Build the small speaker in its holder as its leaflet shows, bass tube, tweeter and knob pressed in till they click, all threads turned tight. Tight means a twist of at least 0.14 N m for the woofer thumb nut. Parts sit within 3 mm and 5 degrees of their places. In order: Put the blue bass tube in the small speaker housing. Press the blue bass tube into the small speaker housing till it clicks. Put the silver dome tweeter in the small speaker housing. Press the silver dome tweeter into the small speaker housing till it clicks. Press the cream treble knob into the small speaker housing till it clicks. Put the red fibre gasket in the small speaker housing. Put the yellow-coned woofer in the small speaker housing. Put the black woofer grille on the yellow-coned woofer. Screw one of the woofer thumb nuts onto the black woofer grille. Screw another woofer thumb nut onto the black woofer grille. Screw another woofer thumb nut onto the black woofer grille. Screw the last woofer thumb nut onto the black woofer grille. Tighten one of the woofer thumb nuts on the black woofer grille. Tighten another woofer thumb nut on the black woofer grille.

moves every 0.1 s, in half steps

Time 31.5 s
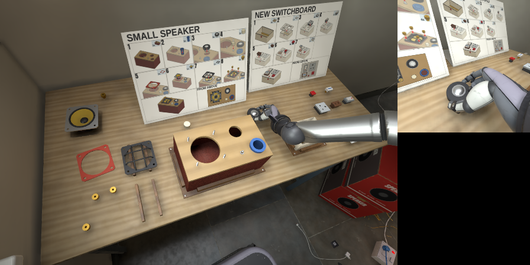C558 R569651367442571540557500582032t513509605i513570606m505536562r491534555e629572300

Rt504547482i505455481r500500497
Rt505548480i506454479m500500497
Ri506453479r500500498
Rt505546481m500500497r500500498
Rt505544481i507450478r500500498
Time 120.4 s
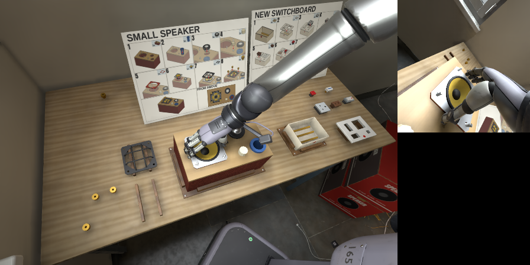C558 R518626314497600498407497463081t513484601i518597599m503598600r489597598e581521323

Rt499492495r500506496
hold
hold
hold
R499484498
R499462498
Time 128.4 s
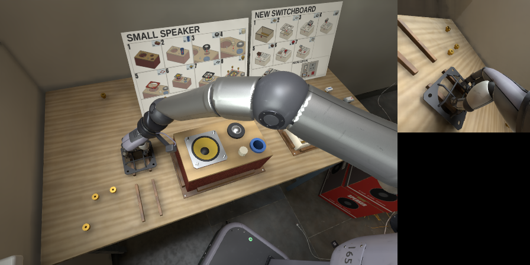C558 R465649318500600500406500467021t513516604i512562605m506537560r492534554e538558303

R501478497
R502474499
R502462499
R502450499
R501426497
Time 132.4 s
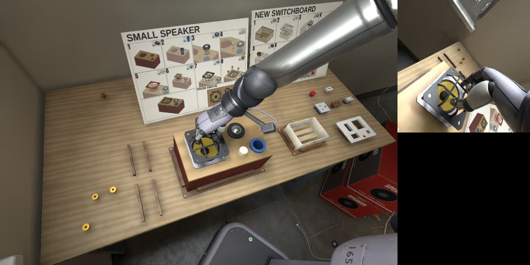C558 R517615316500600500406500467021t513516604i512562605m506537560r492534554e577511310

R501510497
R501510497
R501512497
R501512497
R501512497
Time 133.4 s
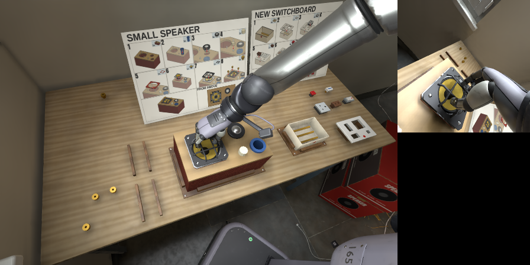C558 R517620316499600500406500466021t513516604i512562605m506537560r492534554e578515316

R499510498
R501508497
hold
hold
hold
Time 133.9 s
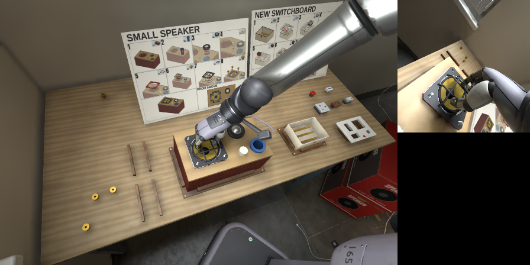C558 R517622316499600500406499466021t513516604i512562605m506537560r492534554e579517318

R499498496t500502500
Rt500501500i500499500
Rt500499500i500501500
Rt500498500i500502500
Rt500497500i500503500
hold
Rt500499500i500502500m500500501r500500501
hold
R499498498m500500502
R499488498r500500501
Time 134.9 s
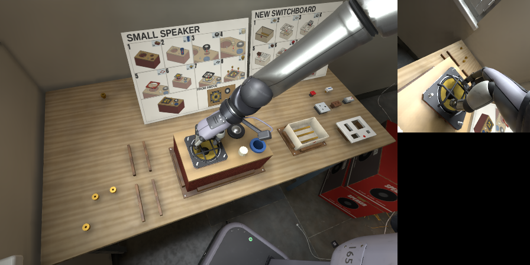C558 R517622315499600500406500466026t512513604i512566606m506537561r492534555e579517318

R499478498
R501472497
R501472497
R501480497498500501500
R499488498
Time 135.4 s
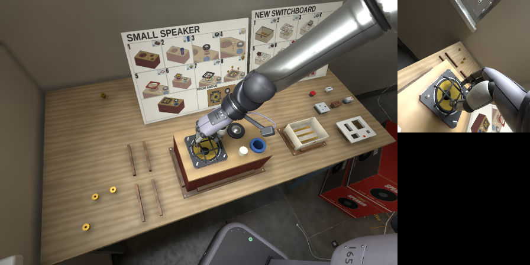C558 R517617315499600500406499466026t512513604i512566606m506537562r492534555e579513314

hold
hold
hold
R487484498t500504500i500495500e485490478
R470470500t501502500i501497500e472482459
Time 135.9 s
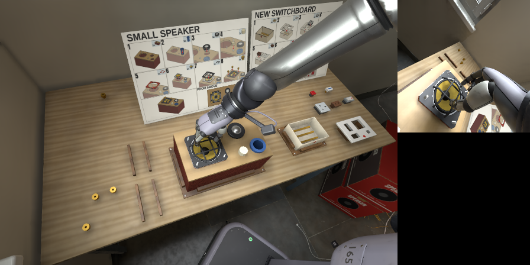C558 R517616316499600499406499466025t512514604i512565606m506537562r492534555e578512313

R439464503502508499500t501503500i501497500m500500499r500500499e454486449
R413468506502518499500t500501500i500498500m499500500r500500501e438496448
R390478508500528500500t500502500i500497500m500500499r500500499e424510449
R381488512500534500500i500499500m500500501r500500501
R376496511500536500500
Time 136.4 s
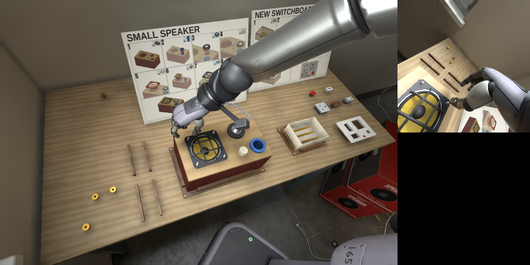C558 R500611318500600500402500478020t513517604i513561606m505536562r492534555e565512302

R376504511500538500500
R382516509500536500500
R392530508501534502500
R419540504501526502500
R448544504501520502500
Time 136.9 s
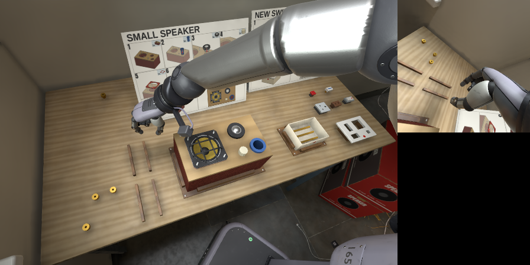C558 R477615319501600500400501502019t513517604i513561606m505536563r492534556e548523292

R475532503
hold
hold
hold
R501500497
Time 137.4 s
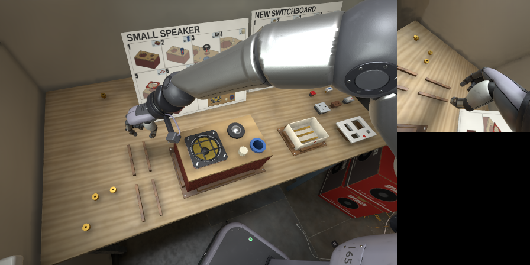C558 R473619320500600500400500507019t513517604i513561606m505536563r492534556e545527293

hold
B500504500
B501515500
B502530499
B502544499
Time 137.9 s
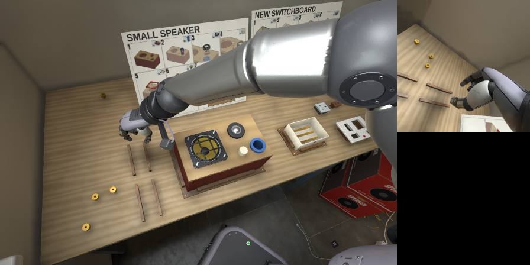C558 R469619314500600499400500507019t513517604i513561606m505536563r492534556e541527288

B502552499
B503554499
B503550499
B502541499
B501527499
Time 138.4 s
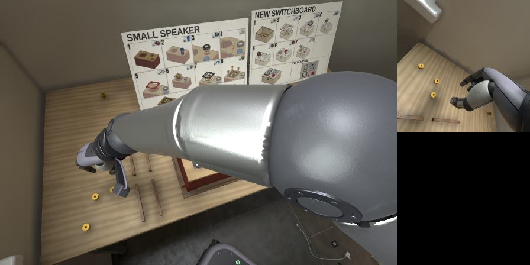C558 R452619292500600500400500508019t513517604i513561606m505536563r492534556e526527267

hold
hold
hold
hold
hold
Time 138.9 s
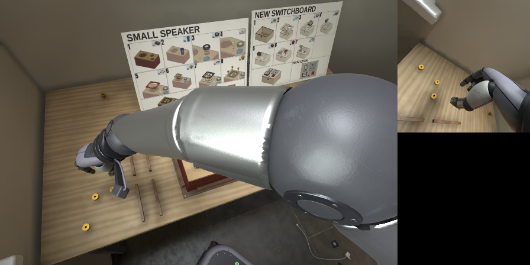C558 R453619293500600500400500508019t513517604i513561606m505536563r492534556e524527265

hold
hold
hold
R501522497
R499550496
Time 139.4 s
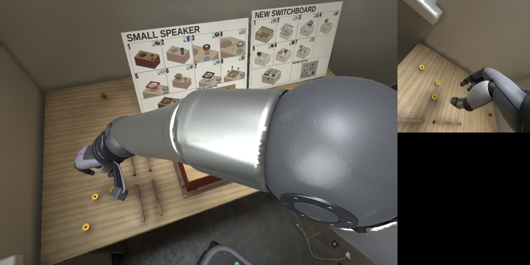C558 R452621292500600500400500508019t513517604i513561606m505536563r492534556e524527265

R498582494
R499600496
R499598496
R501580496
R501550496
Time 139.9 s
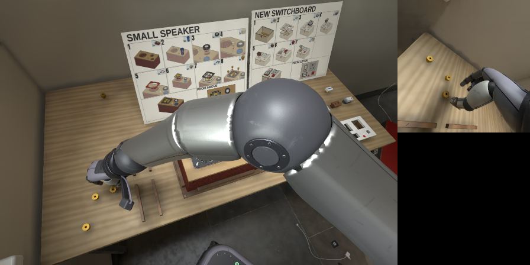C558 R452639291500600500400500508019t513517604i513561606m505536563r492534556e523539278

hold
hold
hold
hold
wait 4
R497516499
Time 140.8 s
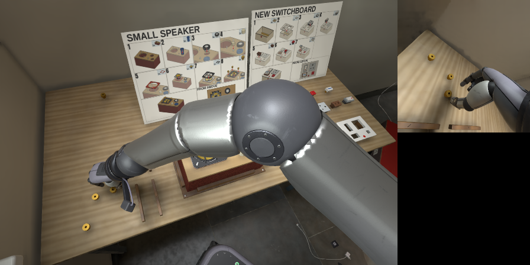C558 R452641291500600500400500508019t513517604i513561606m505536563r492534556e524542281

R496532499
R494548500
R496552499
R497548499
R499536498
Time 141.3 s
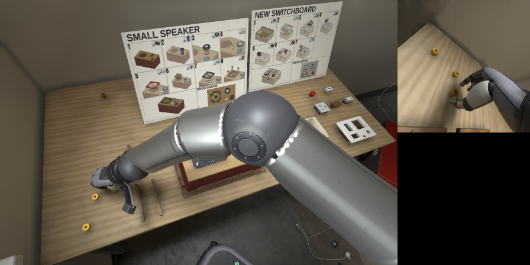C558 R451650291500600500400500508019t513517604i513561606m505536563r492534556e524551284

R499522498
hold
hold
hold
hold
Rt500504500i500495500
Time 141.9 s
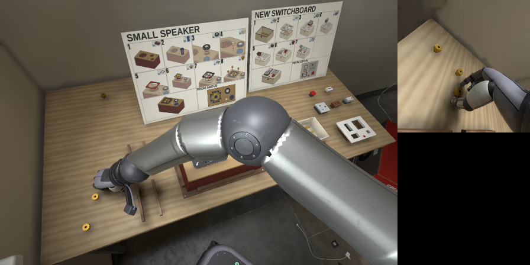C558 R451653291500600500400500508019t513517604i513561606m505536563r492534556e524554285

Rt500505500i500494500
Ri500494500
Rt500504500i500494500
Rt499504500i500494500
Rt499504500i500494500
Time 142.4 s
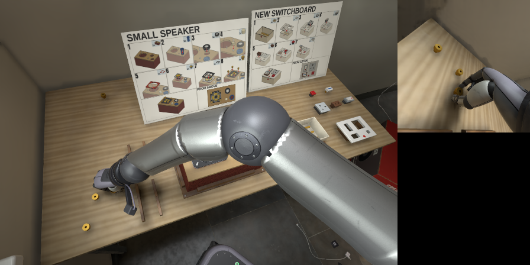C558 R451653291500600500400500508009t513523605i513553606m505537563r492534556e524554286

Rt500504500i501493500
Rt501503499i501494498r500500499
Rt501510497i502489496m500500498r500500498
Rt502517495i503484493m500500497r500500497
Rt502518494
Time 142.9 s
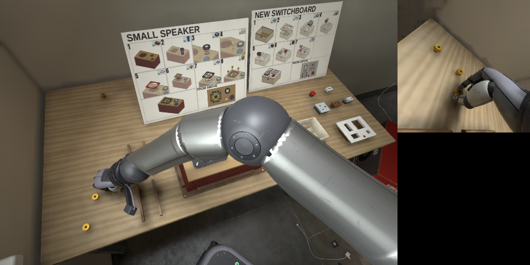C558 R451653291500600500400500508006t513524605i514549606m505537561r492534554e524554285

Rt502519494i503483493m500500497r500500498
Rm500500497r500500498
Rr500500498
Rt504517494i498483492m500500497r500500498
hold
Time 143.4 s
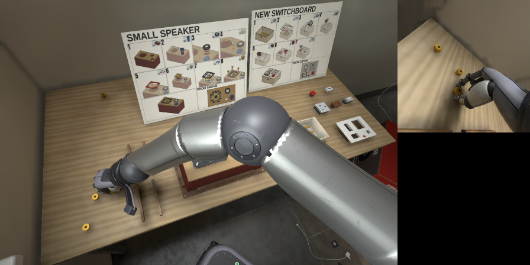C558 R451653291500600500400500508003t510526604i522548606m505537557r492534551e524554286

Rt507516495i495482492m500500497r500500498
R502490499t502508498i495495498r500501498
R502478499t502506498i497495498m500500498r500501498
R501470497t502497503i497504503m500500508r500500506
Rt504499503i499503503r500499507
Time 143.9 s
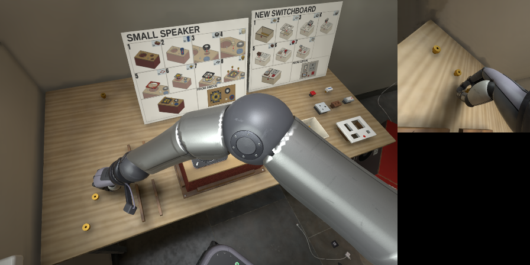C558 R451651292500600500400500508000t509534602i515540604m505536555r492534550e524552285

Ri499502501
Rt502504501i500499500
Rt501505498i501494498
R500492500t501507498i501494498r500500499
R500470500t501499499i500501500
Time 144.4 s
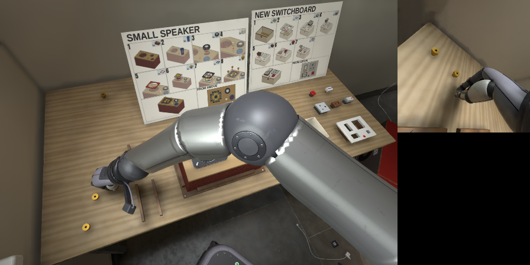C558 R451649292500600500400500508000t512534605i514542605m505537562r492534555e524550284

R495448508t501489500i499513501r500501500
R481436528t501485500i498521501r500500501
R468442546t500487500i498517500
R464472547i499509499
R469500539
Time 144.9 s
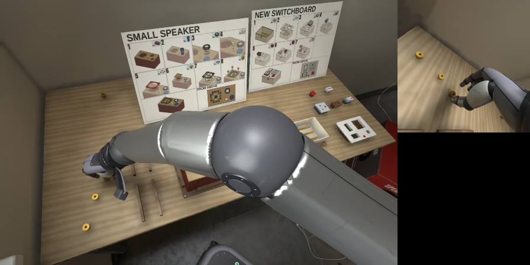C558 R447640298500600500400500508017t512519605i513560606m505537562r492534556e518545273

hold
R493508511
R498502501
hold
hold
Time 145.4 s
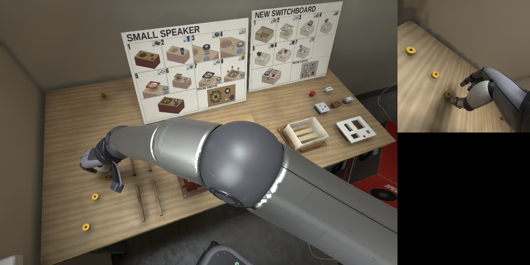C558 R444641301500600500400500508018t512518605i513561605m505537562r492534556e517550272

hold
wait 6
R501514497
R501532497
R499548498
R499552498
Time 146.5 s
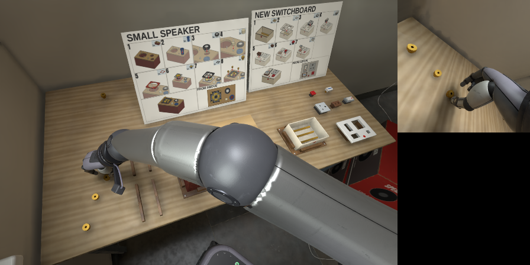C558 R444646300500600500400500508018t512518605i513561605m505537562r492534556e516553273

R499546498
R501536497
R502520499
hold
hold
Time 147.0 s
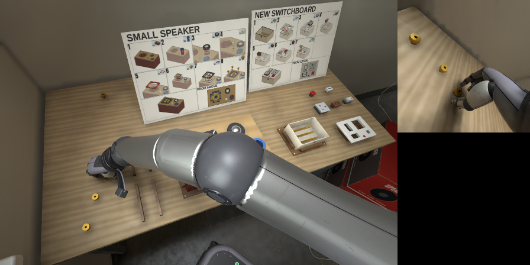C558 R444653301500600500400500508018t512518605i513561605m505537562r492534556e516559275

hold
hold
Rt500506500i500495500
hold
Rt500506500i500494500
Rt500505500i500494500
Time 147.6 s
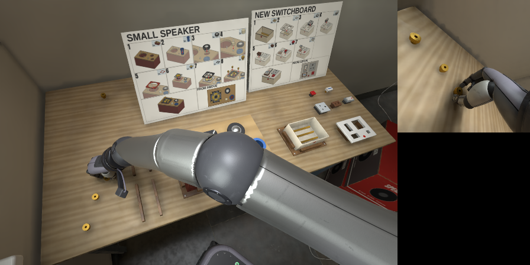C558 R444653301500600500400500508010t512524605i513555606m505537562r492534556e516559275

Rt500503499i500496499
Rt501508498i501491498m500500498r500500498
Rt501513496i502487496m500500497
Rt501514496i502487496r500500497
Rm500500497
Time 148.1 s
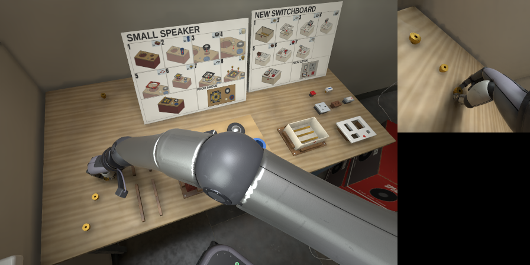C558 R444653301500600500400500508005t513527604i513552605m506537560r492534553e516559275

Ri502487496r500500498
Rm500500497r500500498
Rr500500498
R501496497t502511497i502490497m500500497r500500498
R501484497t501508498i501493498r500500498
R499468498t501506498i501495498m500500498r500501498
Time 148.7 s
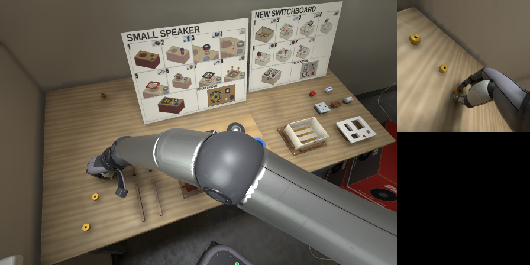C558 R444652301500600500400500508006t513526604i513552605m506537555r492534549e516559275

R499438498502496499500t500504499i500496499
R501410497502490499500t500503499i500497499m500500501r500501500e503432480
R503382497500480500500t501507498i501493498e509418478
R508368497500472500500t501511497i502488496r500501500
R521362499500466500500t501513496i502487495m500501499r500501499
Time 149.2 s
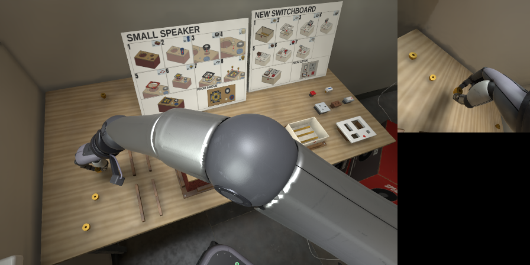C558 R445631300500600500400500496005t513527604i513552605m506537555r492535549e518546272

R540368500500466500500t501513496m500501498
R571386502499464498500t501514496r500501499
R601412501499464498500e567404514
R624444501499464498500m500500499r500500499e575414524
R639470500500464500500e582428532
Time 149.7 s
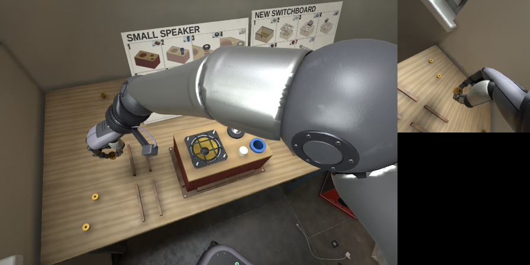C558 R462612302500600501404500472005t513527604i513552605m506538553r492536547e529526273

R642488499500464500500e584442537
R644496498500464500500e584452537
R646498498499464498500e583460536
R646500498499464498500e582466532
R644504498499464498500e577474529
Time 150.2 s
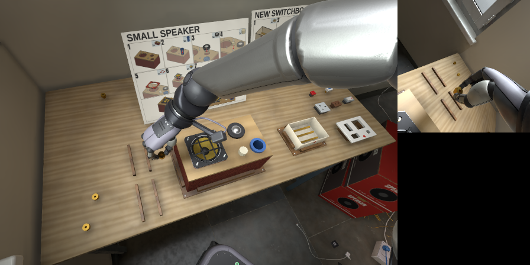C558 R491611302499600501414500449005t513527604i513552605m506538553r492536547e546515281

R636510499499466498500e569482526
R613518499497472499500e554494525
R585524499497480499500e538502522
R551520499499488498500
hold
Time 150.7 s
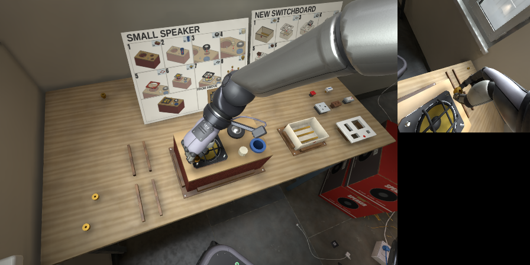C558 R510615303499600500423500436005t512527604i513552605m506538553r492536547e557514286

R508504497
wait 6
R499500498
hold
hold
hold
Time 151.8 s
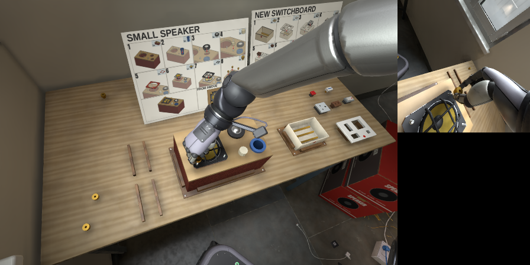C558 R511615303500600500424500435005t512527604i513552605m506538553r492536547e557514286

hold
hold
R499498498
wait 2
R499500498
R499504498
R501506497t502514495
R501508497
R501508497
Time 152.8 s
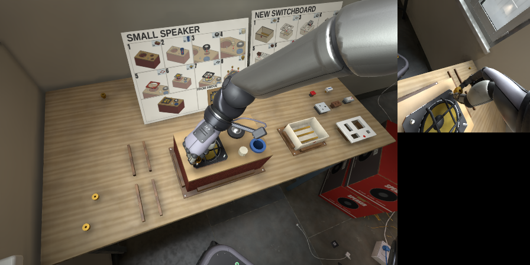C558 R511617303500600500424500435005t513528604i513552605m506538553r492536547e557514287

R501508497
R501510497
R501510497
R499512498
R499512498
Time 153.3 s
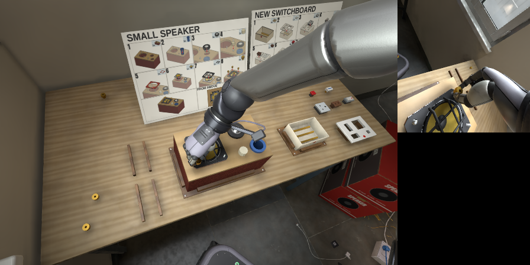C558 R511619303500600500424500436005t513528604i513552605m506538553r492536547e557516288

R499514498
R499514498
R499510496
R499506498
R499502496
hold
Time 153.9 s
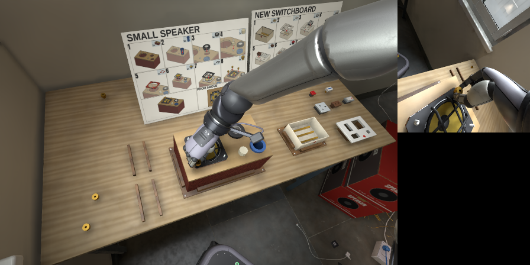C558 R511621303500600500424500435005t513527604i513552605m506538553r492536547e557517290

hold
Rt502516494i502486495
R499500498500506500500
R499500496501544502500i503485495e525488499
R499500496501582502500
R499500498500594500500
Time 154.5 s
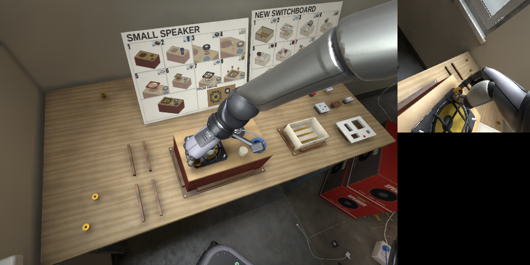C558 R511621303499600501409499458006t512526604i515550605m506538553r492536547e560516290

R501500497500584500500
R501500497499570498500
R501502496499564498500
R502502493497564499500t505518494i501487495e662608577
R502500493497574499500e653640576
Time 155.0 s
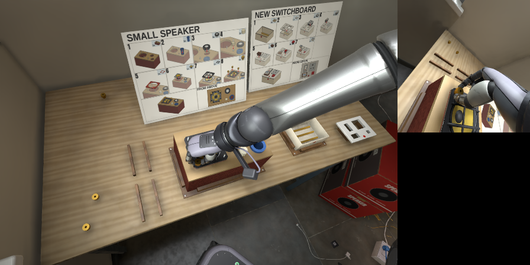C558 R511622302500600500400500507005t511527604i514551605m506538553r492536547e583522298

R501500496500584500500
R499496498503602501500
R497496499503618501500
R497496499503630501500t506514495i501484494
R497498499503636503500
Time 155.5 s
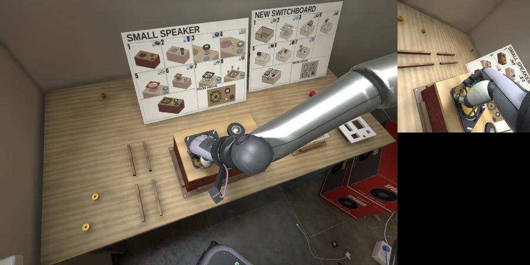C558 R511622303502600499433502574005t514528604i513553605m506538553r492536547e590539307

R497498497503638503500
R497498497503638501500
R496498495503638501500e373496485
R496500495502638499500
R496500495502638499500t500515495
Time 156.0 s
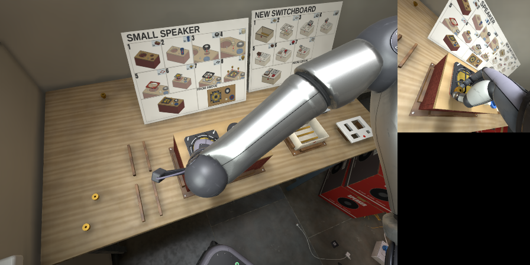C558 R511622303500600500525500597005t515528604i513552605m506538553r492536547e565536305

R496498495502638499500
R496498495502616499500
R496498495500574500500
R498498494500534500500
hold
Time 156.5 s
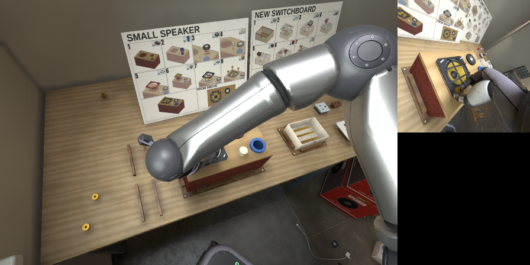C558 R511622303500600500576500565005t514528604i513553605m506538553r492536547e554539303

hold
hold
hold
Re489482487
Re478456470
Re468438452
